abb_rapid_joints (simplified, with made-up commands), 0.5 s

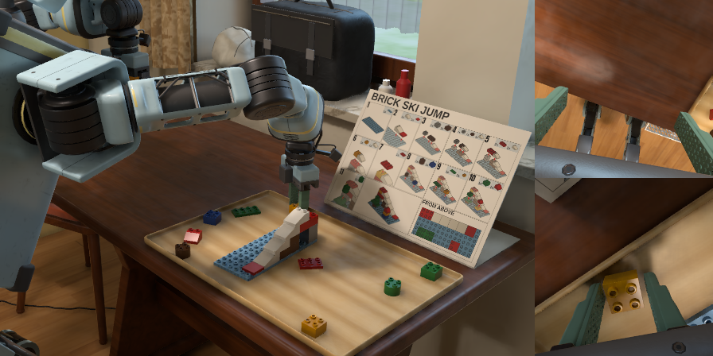R joints -51 143 46 71 112 -58 56, 601 -348 19, 0 -1 -100, -51 -86 0, 42. L joints 130 19 -85 106 102 -96 87, 431 31 245, 0 0 -100, 0 -100 0, 110. Torso joints 379. Base. Camera -590 -1144 711, 74 55 -39, 60 -80 2
T_ROB_R: MoveAbsJ [-51.3,143.1,46.3,71.4,112.0,-57.9,55.6], v10, fine, tool0;
T_ROB_R: g_MoveTo 41.7;
T_ROB_L: MoveAbsJ [129.6,19.5,-84.8,105.6,102.0,-95.6,87.2], v10, fine, tool0;
T_ROB_L: g_MoveTo 110.0;
Set_torso [378.9];
Set_base [0.0,0.0,0.0];

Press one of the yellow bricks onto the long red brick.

T_ROB_R: MoveAbsJ [-50.3,142.6,46.2,72.4,111.9,-58.3,55.4], v10, fine, tool0;
T_ROB_R: g_MoveTo 0.0;
